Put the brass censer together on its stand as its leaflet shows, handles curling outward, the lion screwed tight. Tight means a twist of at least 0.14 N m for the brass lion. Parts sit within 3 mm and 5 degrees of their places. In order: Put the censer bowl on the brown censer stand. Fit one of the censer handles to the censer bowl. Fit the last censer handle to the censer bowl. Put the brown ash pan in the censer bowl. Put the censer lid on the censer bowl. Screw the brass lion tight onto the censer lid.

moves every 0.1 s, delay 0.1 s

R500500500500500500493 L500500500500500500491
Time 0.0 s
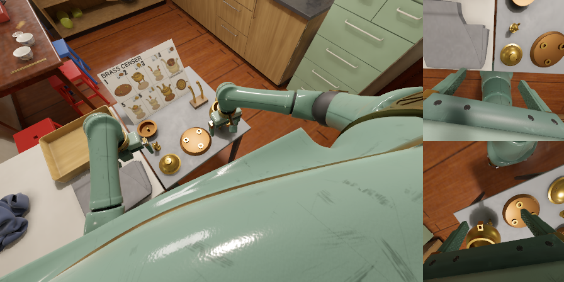C564 R515662346501600500410500456110e577585317 L429648310500600500589500545110e441605238

R500493500 L496495501501500500500
R500482499500500500485 L491488503503500501480
R500468500 L483478506505500503500
R500456500500500500483 L475469509507500504479
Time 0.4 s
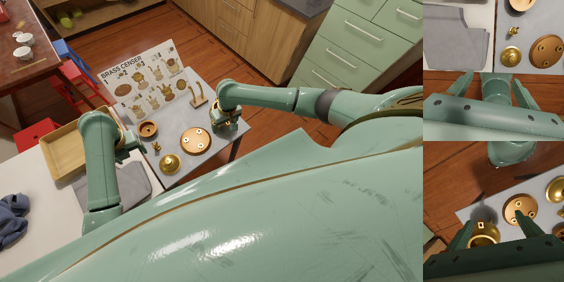C564 R515654346500600500410500456088e580583319 L425642311498600505589500545081e440605239

R500448500 L470464511508500504500
R500444500500500500488 L468462512508500505485
R500447500 L470463512508500505500
R500454500499500499495 L474468510507500504493e486494509
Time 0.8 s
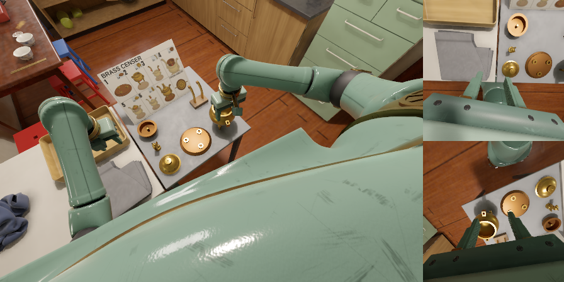C564 R515628346500600501410500456054e584573324 L410624317491598519590500545037e436603244

R500465500 L480476507505500503500e487495507
R500475500 L486483505504500502500
R500485499 L492490502
hold
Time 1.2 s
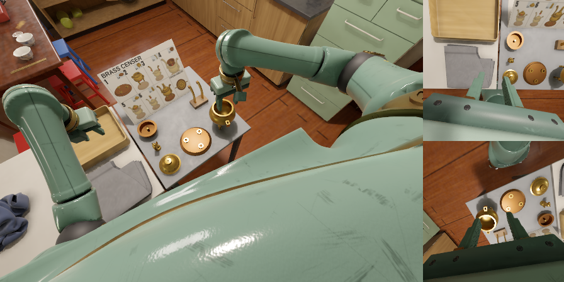C564 R515619346501600500410501456054e585567328 L405618319488597523590500544038e432601246

hold
hold
L500500500
B502497502
B506490506
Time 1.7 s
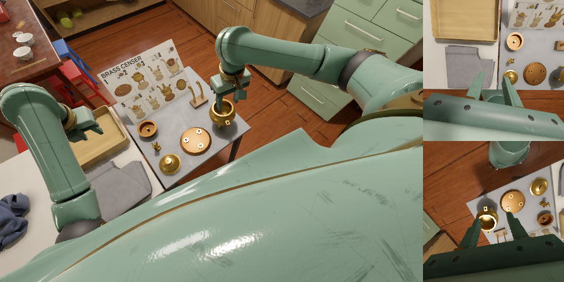C564 R515619346501600500410501456054e585567329 L405618319488597523590500544038e432601247

B511481512
B517472517
B522464521
B524460524
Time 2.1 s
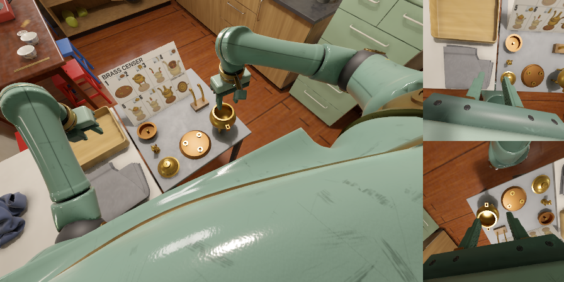C564 R515619347501600500410501456054e585567331 L405618319488597524590500544038e433601248

B526457526
B526457526
B524459525
B522464522
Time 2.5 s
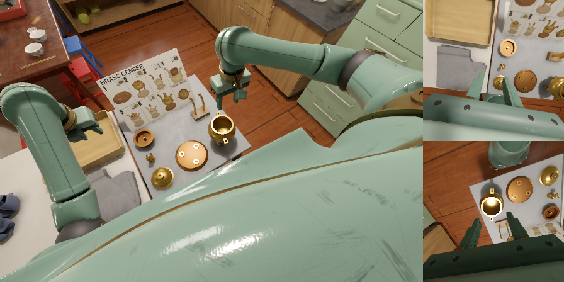C564 R515619346501600500410501456054e585567331 L405618319488597523590500544038e433601248

B518471517
B512479512
B506489506
hold
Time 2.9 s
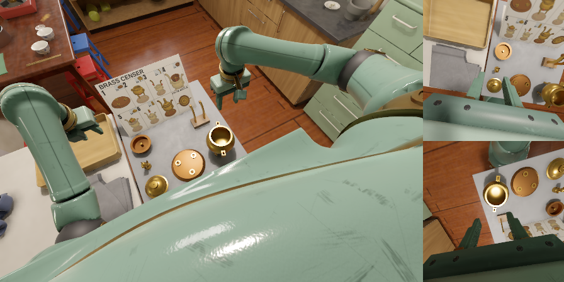C564 R515619346501600499410500456054e584567327 L405618319488597523590500544038e431601245

hold
hold
hold
hold
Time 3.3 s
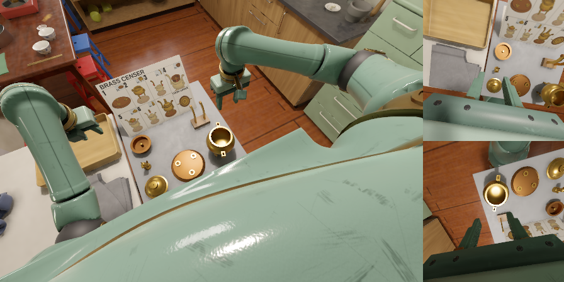C564 R515619346501600500410501456054e585567328 L405618319488597523590500544038e432601247

hold
hold
hold
R500503500e501499502 L500503500e500503500
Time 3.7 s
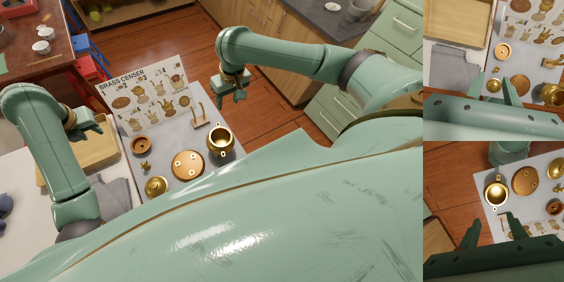C564 R515619346501600500410501456054e584567328 L405618319488597523590500544038e432601247

R500509500e501501504 L500509500e500509500
R501514500e501506505 L500514500e500515500
R500518500e501511504 L500518500e500519500
R500523499e501515503 L500523500e499521498
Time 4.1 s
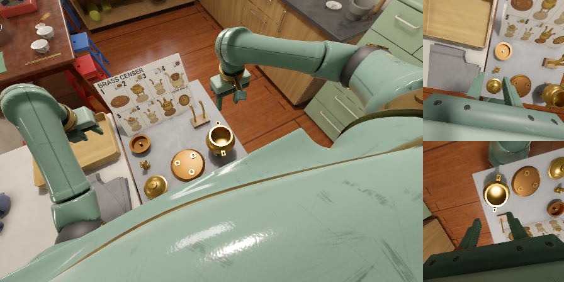C564 R515619346501600500410501456054e585565330 L405618319488597523590500544038e432602246

R500524500e500516503 L500525499e498522497
R500523500e500516502 L501523499e499521498
R500519500e500516502 L501519500e501520501
R500518499e501516502 L500518500e500520502
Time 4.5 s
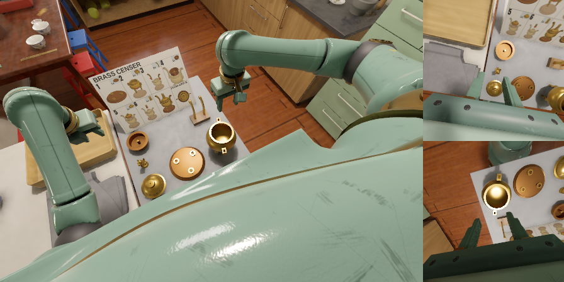C564 R515621346501600500410501456054e585563330 L406620318488597523590500544038e432603245

R500520499e500517502 L500519500e500521501
R500521500e500518502 L500521500e500521501
R500518500e500517503 L500519500e501520502
R500518500e501517503 L500519499e501521501
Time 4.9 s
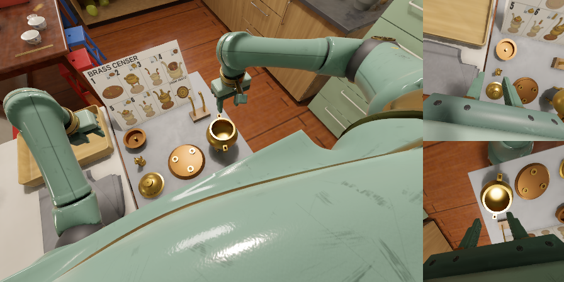C564 R516621345501600500410501456054e586562330 L406620317488597523590500544038e432603244

R501520499e500518503 L500520499e501521501
R501520499e500518503 L500520500e501521501
R500519500e500517503 L500519500e501520502
R500520500e500518503 L500519500e500520501
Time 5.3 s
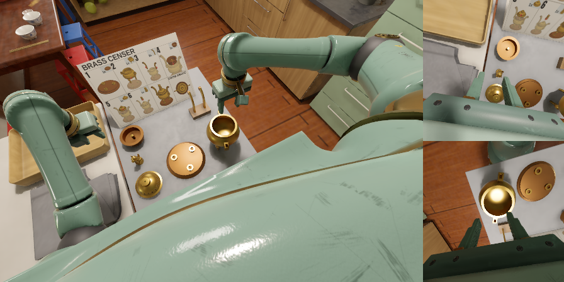C564 R517620343501600500410501456054e587561330 L407620316488597523590500544038e433604243

R500520500e500518503 L500520499e500521501
R500519500e500518503 L500520499e501521502
R500518500e500517503 L500519500e501521502
R500517499e500516504 L500516500e502520503
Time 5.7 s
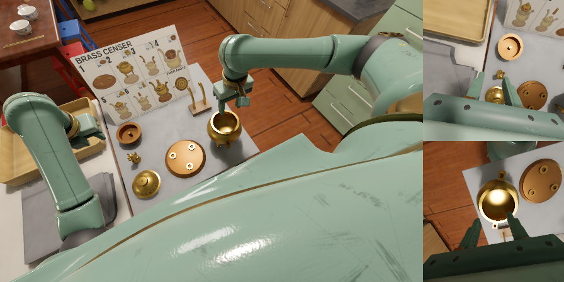C564 R517620342501600500410501456054e588560330 L407620315488597523590500544038e434604242

R500513499e500514504 L500512500e505519506
R500508500e501508504 L500508499e505514506
hold
hold
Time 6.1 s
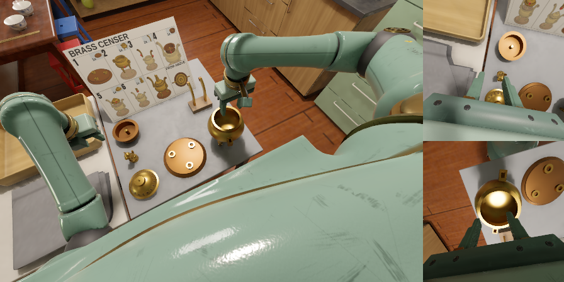C564 R518618340501600500410500456054e589556330 L408617313488597523590500544038e437603242

hold
hold
hold
R499501498500492500500
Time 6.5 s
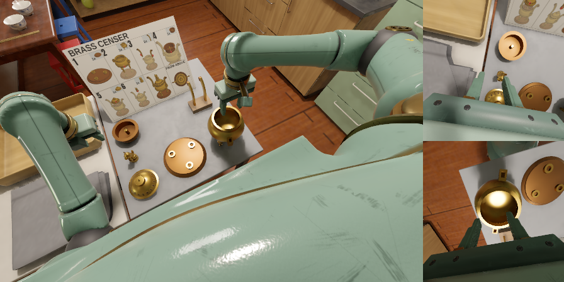C564 R518618340501600500410500456054e589556330 L408617313488597523590500544038e437603242

R497502497500482500500
R495502496500472500500
R495503495500466500500
R496504496500467500500
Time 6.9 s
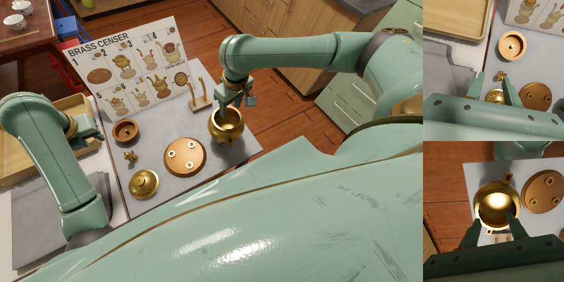C564 R516619339501600500429500429054e587558330 L408617313488597523590500544038e437603242

R496504497500472500500
R498505498500481500500
R499505499500491500500
R500503499500496500500
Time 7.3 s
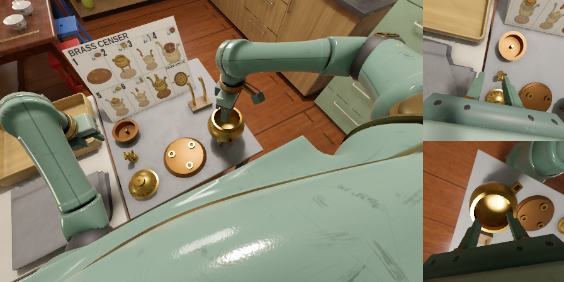C564 R515621338501600500459500409054e586560330 L408618313488597523590500544038e437603242

hold
hold
hold
R500511500500501500504
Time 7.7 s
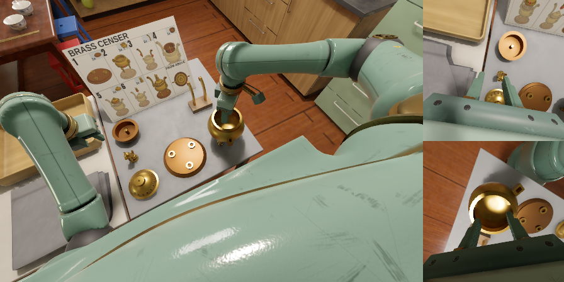C564 R515623338500600500461500408054e586560330 L408618313488597523590500544038e437603242

R500522501500501500506
R500523500
R500518500
R500511500
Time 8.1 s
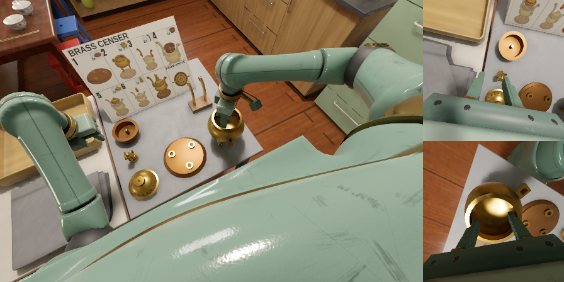C564 R515631338501600499461500408060e585565328 L408618313488597523590500544038e437603242

R500503499500500500522
hold
R500498500
R500497500
hold
R500496500
R500493500
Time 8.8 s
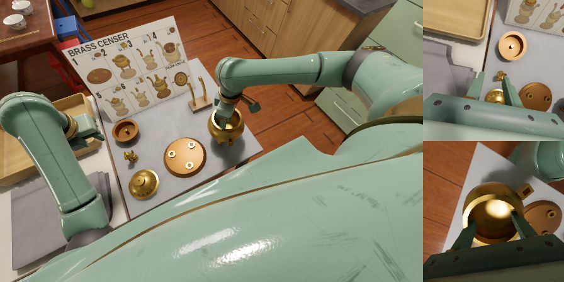C564 R515632338501600499461500408073e585565328 L408618313488597523590500544038e437603242

R500485499
R500477499
R499476499
R499479500
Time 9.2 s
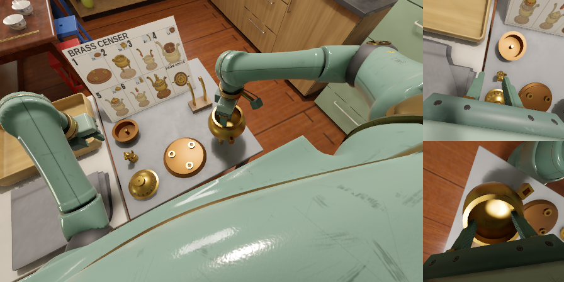C564 R515626338501600499461499408073e586562329 L408617313488597523590500544038e437603242

R500486500
hold
hold
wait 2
R490494494500508500500
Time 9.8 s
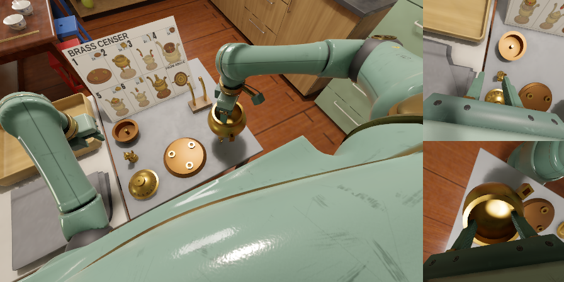C564 R515623338501600499461500408073e586560329 L408618313488597523590500544038e437603242

R479491487500517500500
R467488480500524501500
R460485475500530501500
R458484474500533501500
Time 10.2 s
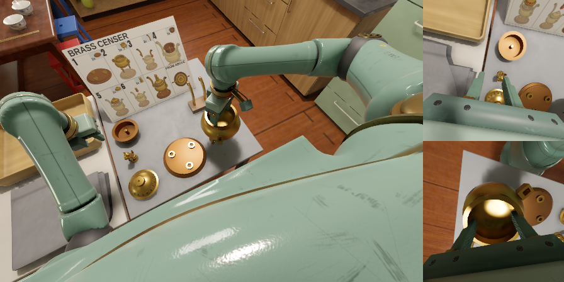C564 R505621332501600499435500424073e574561334 L408618313488597523590500544038e437603242

R457484474500534501500
R457486474499533501500
R458488474499532501500e454495504
R462495476500530501500e457499500
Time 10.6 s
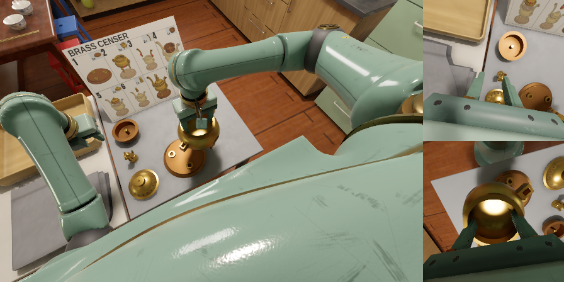C564 R486616321501600499406500467073e553559338 L408618313488597523590500544038e437603242

R468503479500527501500e465501497
R481510487500519501500e480506495
R493511495499511501500e494508495
R500506499499505500500e500505498
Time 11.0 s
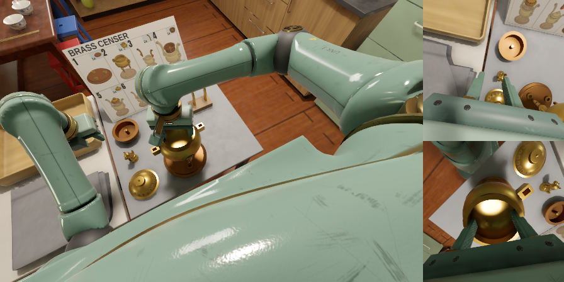C564 R474621314500600499400500505073e543562336 L408618313488597523590500544038e437603242

hold
hold
hold
hold
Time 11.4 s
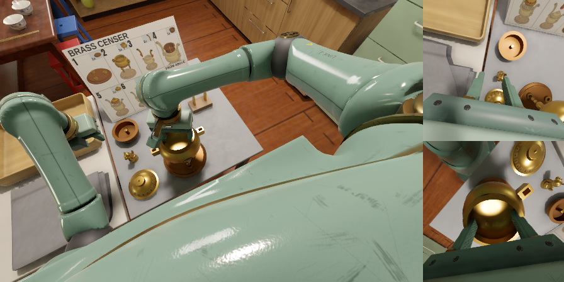C564 R474621314500600499400500506073e543562336 L408618313488597523590500544038e437603242

hold
R501500499
R501504500
R501504500
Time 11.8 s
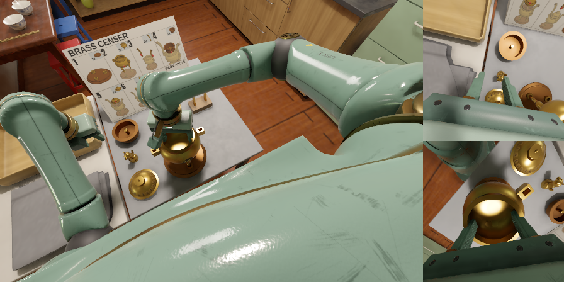C564 R474623314500600499400500505073e543564335 L408618313488597523590500544038e437603242

R501503500
R501502499501500499500
R501502499
R500506499500500500500
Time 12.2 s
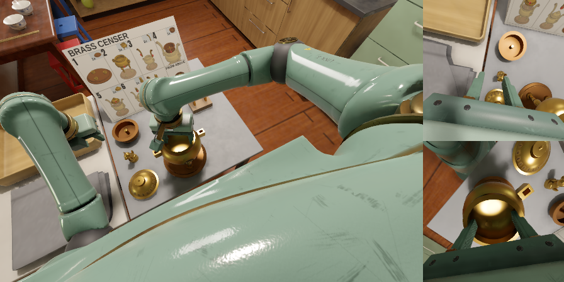C564 R474626315501600499400501505073e543565334 L408618313488597523590500544038e437603242

R500509500
R501504499
R501502500
hold
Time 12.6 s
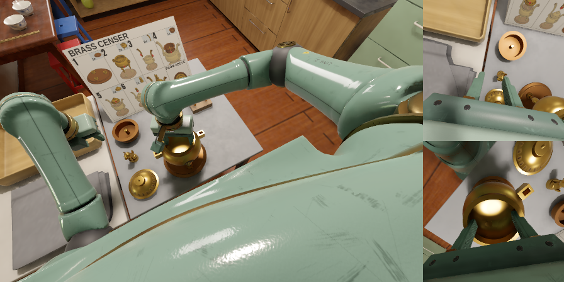C564 R474628315501600499400501505073e543566334 L408618313488597523590500544038e437603242

hold
hold
R501502500500500500483
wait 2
R500492499
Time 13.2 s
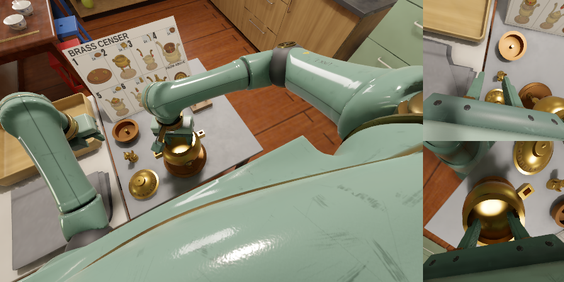C564 R474629315501600499400501505056e543567334 L408618313488597523590500544038e437603242

R500479499500500500497
R501471505501498500500
R503470514502495500493
R505477531503491500500
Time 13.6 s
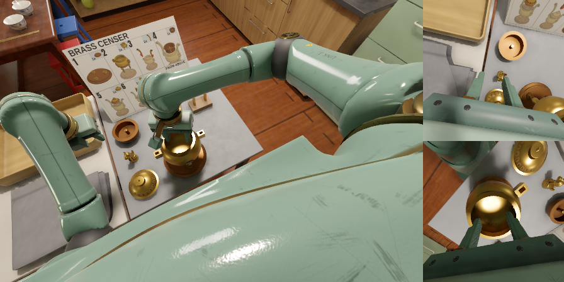C564 R474619317500600500400500503046e544559337 L408618313488597523590500544038e437603242

R508485551504488499492e516492505
R509493562504486500500
R509499565505486501496
R510503566506486501500
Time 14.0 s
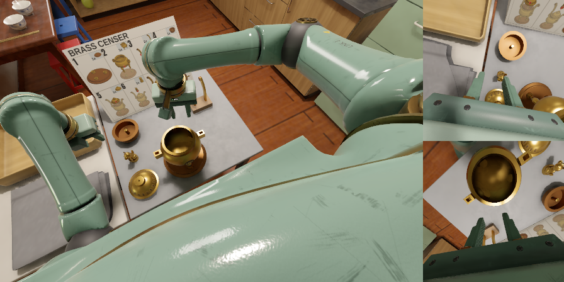C564 R478614339499600506401500484034e551557338 L408618313488597523590500544038e437603242

R510506565505486501500
R508510561505486501500
R506516554505487501500
R504519540505490502500
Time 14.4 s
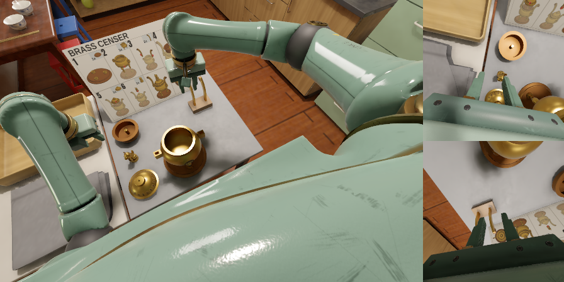C564 R482617367496599512407500463034e552560338 L408617313488597523590500544038e437603242

R501519521504494502500
R500514508502497501500
hold
R499501499501500500500
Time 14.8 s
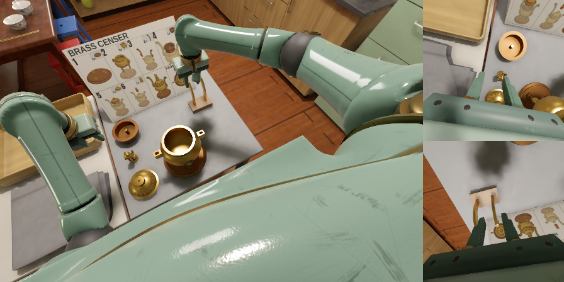C564 R483624376493599514410500456034e551563337 L408618313488597523590500544038e437603242

hold
R500500499
hold
R500502500500500500497
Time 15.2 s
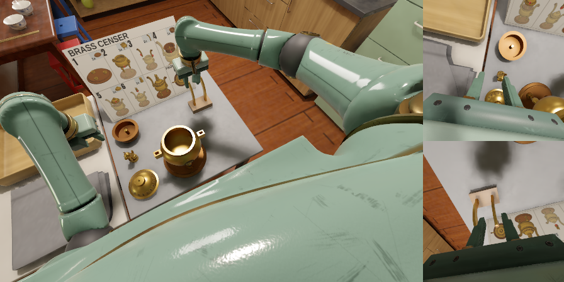C564 R483624376493599515410501456034e551563336 L408618313488597523590500544038e437603242

R499509501
R498517502500500500497
R498524503
R498528504500500501496
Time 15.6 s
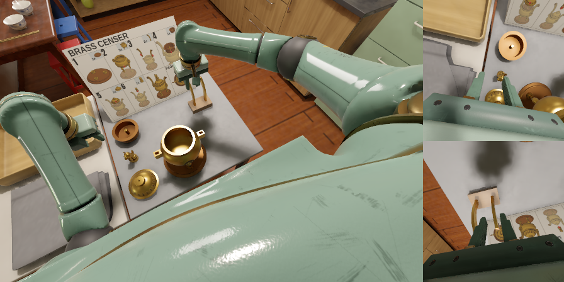C564 R482630377493599515410500456028e548566335 L408618313488597523590500544038e437603242

R498528504
R498527504
R498521503
R499514501
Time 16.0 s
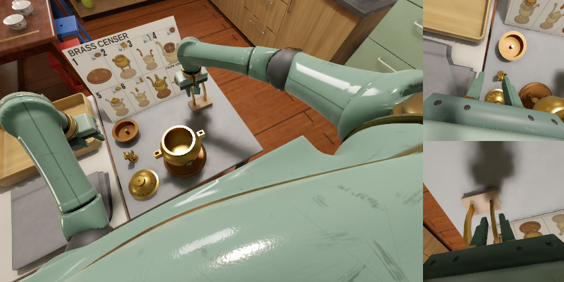C564 R481643379492599515410500456024e543570332 L408618313488597523590500544038e437603242

R500507500
R501502500500500500497
R500499500500500500497
hold
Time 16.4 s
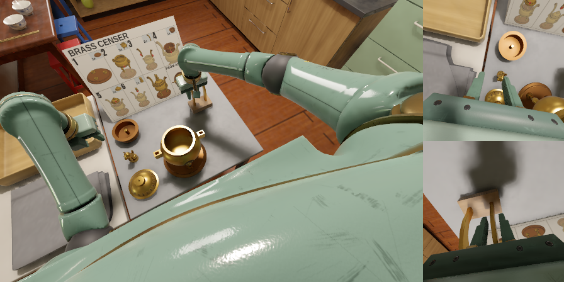C564 R481645379493599515410500456021e542571331 L408618313488597523590500544038e437603242

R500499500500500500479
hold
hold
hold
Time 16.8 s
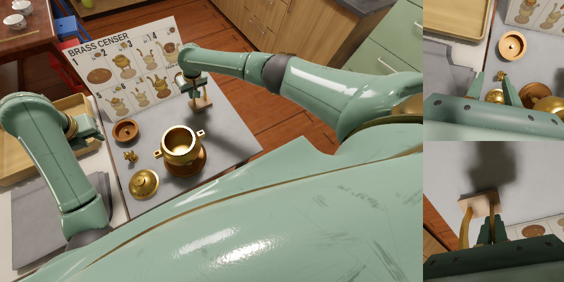C564 R481645379492599515410500456008e542571332 L408618313488597523590500544038e437603242

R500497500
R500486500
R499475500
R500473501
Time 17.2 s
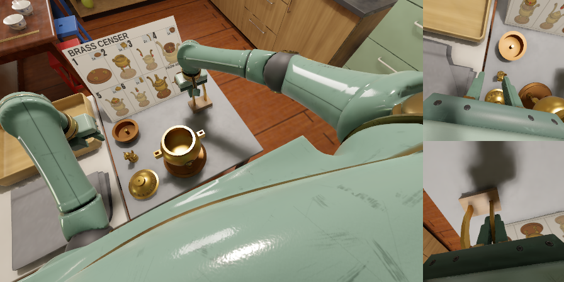C564 R481639379492599515410500456009e544569333 L408618313488597523590500544038e437603242

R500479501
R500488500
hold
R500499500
